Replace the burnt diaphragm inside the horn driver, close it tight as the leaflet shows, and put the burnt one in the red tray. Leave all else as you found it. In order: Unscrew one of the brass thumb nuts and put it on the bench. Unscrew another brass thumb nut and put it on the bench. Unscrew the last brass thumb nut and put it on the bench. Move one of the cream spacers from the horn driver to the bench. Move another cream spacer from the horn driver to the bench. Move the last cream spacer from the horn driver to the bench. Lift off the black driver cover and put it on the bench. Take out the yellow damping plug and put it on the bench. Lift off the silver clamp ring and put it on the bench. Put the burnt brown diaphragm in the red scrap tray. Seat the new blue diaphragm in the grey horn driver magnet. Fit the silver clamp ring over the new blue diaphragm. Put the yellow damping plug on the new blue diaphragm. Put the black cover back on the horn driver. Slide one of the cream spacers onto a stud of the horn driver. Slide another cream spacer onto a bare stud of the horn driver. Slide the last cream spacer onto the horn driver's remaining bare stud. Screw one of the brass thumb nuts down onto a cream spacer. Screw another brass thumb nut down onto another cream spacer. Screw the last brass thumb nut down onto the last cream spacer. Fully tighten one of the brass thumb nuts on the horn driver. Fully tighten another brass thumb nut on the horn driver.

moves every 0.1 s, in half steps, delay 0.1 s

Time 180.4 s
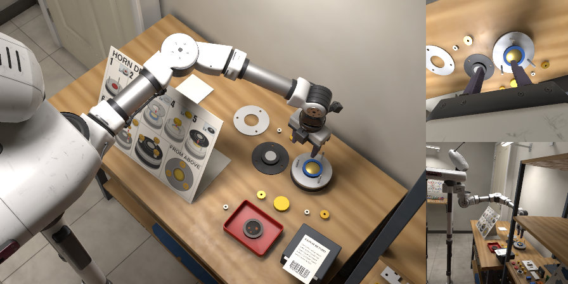C559 R560822443500600500570500428051e477742460

R430512593500524500500
R430516593499526502500
R430520591499526502500
R433524590499526502500
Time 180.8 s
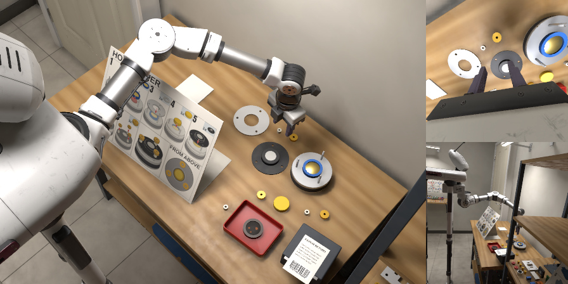C559 R545825464500600500555500416046e459741473

R433528590500526500500
R433534590500526500500
R434542586500524500500
R440550581499520502500
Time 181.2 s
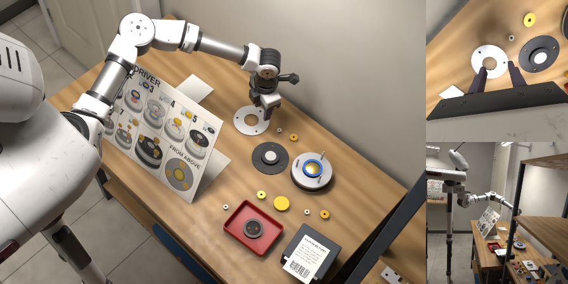C559 R531832482500600500539500408046e445745480

R452554564501514503500
R470552541502510501500
R486536518
R496518507500502500500
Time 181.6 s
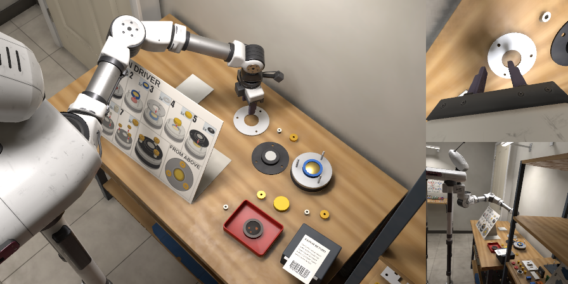C559 R524841491500600500531500405046e441749482

hold
hold
hold
R498508499
R498518499500498500500
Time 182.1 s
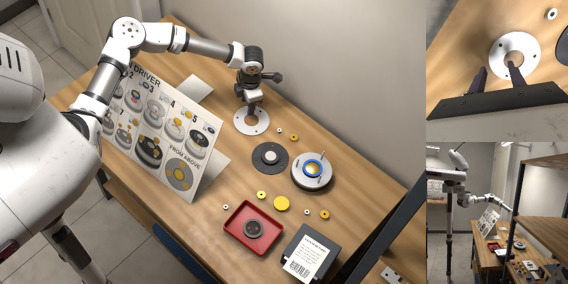C559 R524842491500600500531500405046e441751482

R498524499
R500524500
R500520500
R500516500
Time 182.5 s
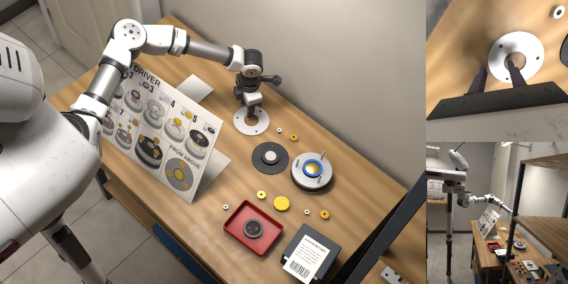C559 R524846491500600500532500405046e441753482

hold
hold
hold
R500500500500500500480
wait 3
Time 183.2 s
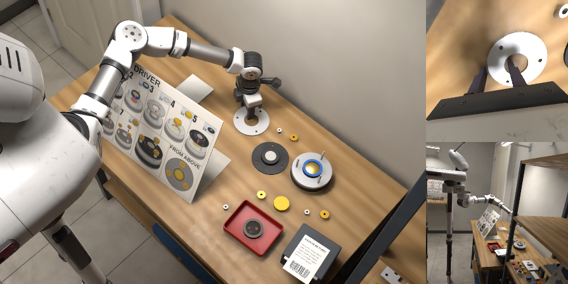C559 R524848491500600500532500405046e442754482

hold
hold
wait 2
R500490500
R503472497
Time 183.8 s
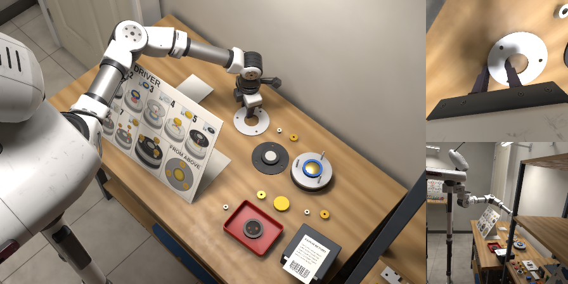C559 R524848491500600500532500405035e441754482

R513448485
R528426467
R545420447
R555428434
